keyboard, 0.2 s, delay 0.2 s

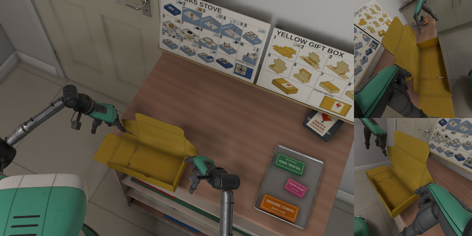R 23 1310 514, -44 90 -7, -13 1 99, 71, tips 15 -12 123, 15 104 124, 6 44 75, -10 40 66, -22 39 60. L -270 1289 683, -4 99 -9, -100 -4 -8, 70, tips 15 12 123, 15 -101 125, 6 -44 75, -10 -40 66, -22 -39 59. Base. Camera 1437, -1 87 49, 100 2 0

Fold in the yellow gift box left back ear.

R> a20 f1 w16 i1 q6 l5
